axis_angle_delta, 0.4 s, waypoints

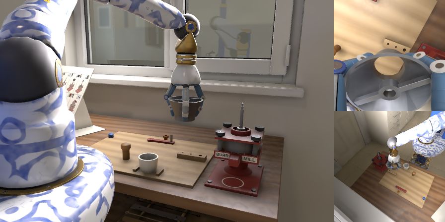R 518 -98 153, 0 0 -100, -12 -99 0, 56, tips 0 -37 146, 31 17 146, -31 17 146. Camera -244 -387 352, 89 41 -23, 42 -91 0

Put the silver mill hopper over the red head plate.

position: -0.7 -8.1 6.1; rotation: 0.00 0.01 -1.00 26.8; gripper: 4.2; thumb: 0.0 1.4 -0.4; index: -2.0 -0.9 -0.6; middle: 2.0 -1.0 -0.6
